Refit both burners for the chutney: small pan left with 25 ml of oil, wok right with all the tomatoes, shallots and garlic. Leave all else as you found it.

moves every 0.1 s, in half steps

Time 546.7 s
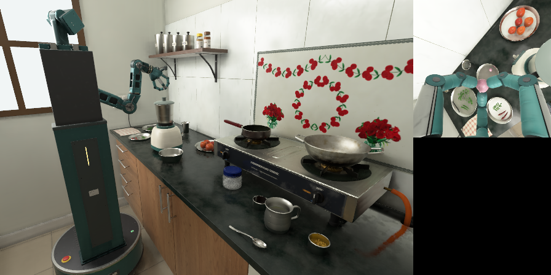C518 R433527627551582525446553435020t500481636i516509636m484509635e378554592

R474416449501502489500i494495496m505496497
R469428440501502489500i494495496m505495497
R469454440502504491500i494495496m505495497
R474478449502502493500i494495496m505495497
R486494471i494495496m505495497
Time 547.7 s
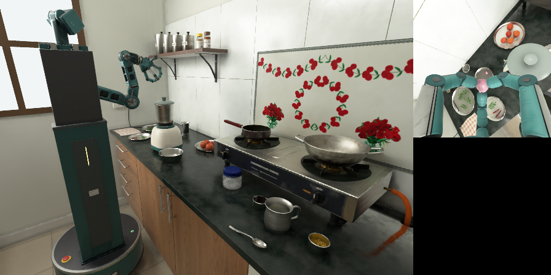C518 R425514612558577525450559437020t500481636i516509636m484509635e385545587

Ri495495497m504495497 B493500500
Ri495494497m504495497 B487500500
Ri495494497m504495497 B482500500
Ri495494496m504495497 B477500500
Ri495494496m504495497 B471500500
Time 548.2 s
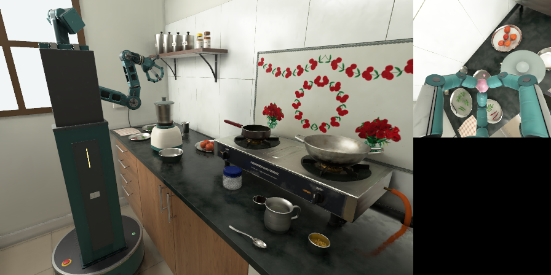C518 R431514605558577525450559437020t500481636i516509636m484509635e390545581

Rt500505497i495494496m504495497 B466500500
Ri495494496m504495496 B461500500
Ri495494496m504495496 B457500500
Ri495494496m504495496 B453500500
Ri495494496m504495497 B449500500
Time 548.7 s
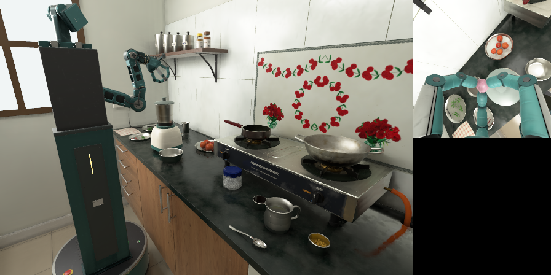C518 R444514587558577525450559437020t500481636i516509636m484509635e402545564

Ri495494496m504495497 B444500500
Ri495494496m504495497 B441500499
Rt500505496i495494496m504495497 B438500499
Ri495494496m504495497 B435500500
Ri495494496m504495497 B432500500
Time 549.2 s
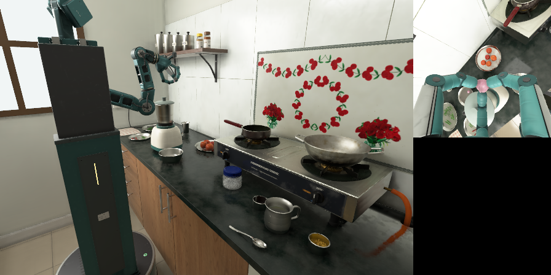C518 R464514560558577525449559437020t500481636i516509636m484509635e421545538

Ri495494496m504495497 B430500500
Ri495494496m504495497 B428500500
Ri495494496m504495497 B427500500
Ri495494496m504495497 B426500500
Ri495494496m504495497 B425500499
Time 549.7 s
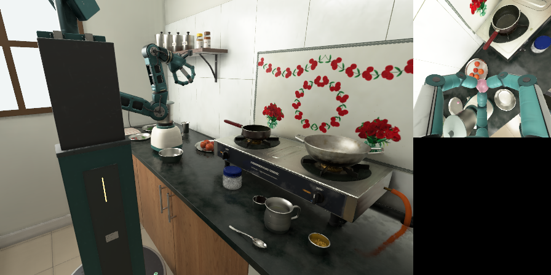C518 R487514528558577525449559437020t500481636i516509636m484509635e444545507

Ri496494496m504495497 B425500499
Ri496494496m504495497 B425500500
Ri496494497m504495497 B425500500
Ri496494497m504495497 B425500500
Ri496494497m504495497 B427500500
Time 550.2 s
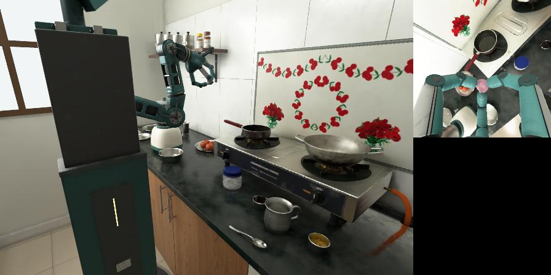C518 R511514495558577525449559437020t500482636i516509636m484509635e468545474

Ri496494497m504495497 B429500500
Ri496494497m504495497 B431500500
Ri496494497m504495497 B433500500
Ri496494497m504495497 B436500500
Ri496494497m504495497 B439500499
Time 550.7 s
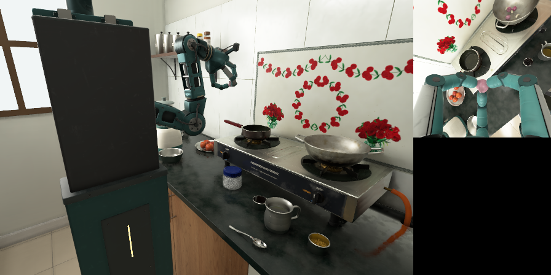C518 R532514466558577525449559437020t500482636i516509636m484509635e490545444

Ri496494497m503495497 B442500499
Ri496494497m503495497 B446500500
Ri496494497m503495498 B450500500
Ri496494497m503495498 B454500500
Ri496494497m503495498 B458500500
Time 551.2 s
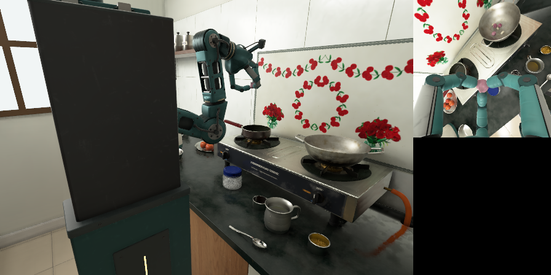C518 R548514443558577525449559437020t500482636i516509636m484509635e507545421

Ri496494497m504495497 B463500500
Rt500506496i496494497m504495497 B468500500
Ri496494497m504495497 B473500500
Ri496494497m503495497 B478500500
Ri496494497m503495497 B483500500
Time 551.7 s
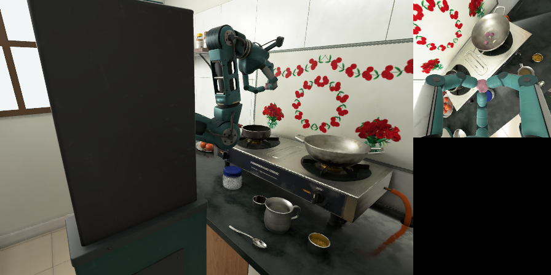C518 R557514431558577525449559437020t500482636i516509636m484509635e516545407

Ri496494497m503495497 B488500500
Ri496494497m503495497 B494500500
Ri496494497m503495498
Ri496494497m503495498
Ri496494497m503495498
